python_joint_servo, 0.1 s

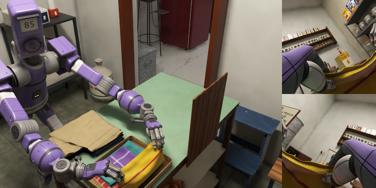R joints 96 10 -24 27 120 -34 -93, 826 -104 922, 65 48 -60, 50 33 80, 0, tips 16 38 125, 22 53 126, 7 53 126, -12 47 122. L joints 97 14 -37 27 136 -32 -97, 825 120 919, 65 -47 -60, -50 33 -80, 0, tips 15 -36 125, 22 -50 126, 4 -52 126, -13 -47 121. Torso joints 343. Base. Camera 1374 -577 1766, -56 62 -54, 75 66 -2
right.servo_j([1.668, 0.180, -0.422, 0.471, 2.099, -0.593, -1.630])
right.gripper.move(0.000)
right.move_thumb(0.016, 0.038, 0.125)
right.move_index(0.022, 0.053, 0.126)
right.move_middle(0.007, 0.053, 0.126)
right.move_ring(-0.012, 0.047, 0.122)
left.servo_j([1.687, 0.248, -0.641, 0.475, 2.370, -0.563, -1.693])
left.gripper.move(0.000)
left.move_thumb(0.015, -0.036, 0.125)
left.move_index(0.022, -0.050, 0.126)
left.move_middle(0.004, -0.052, 0.126)
left.move_ring(-0.013, -0.047, 0.121)
torso.move(0.343)
base.move(0.000, 0.000, 0.000)

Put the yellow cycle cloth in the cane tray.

right.servo_j([1.675, 0.165, -0.398, 0.425, 2.110, -0.609, -1.680])
right.move_thumb(0.019, 0.076, 0.105)
right.move_index(0.018, 0.030, 0.115)
right.move_middle(0.005, 0.040, 0.119)
left.servo_j([1.696, 0.225, -0.613, 0.417, 2.377, -0.590, -1.745])
left.move_thumb(0.020, -0.076, 0.106)
left.move_index(0.018, -0.026, 0.113)
left.move_middle(0.005, -0.039, 0.119)
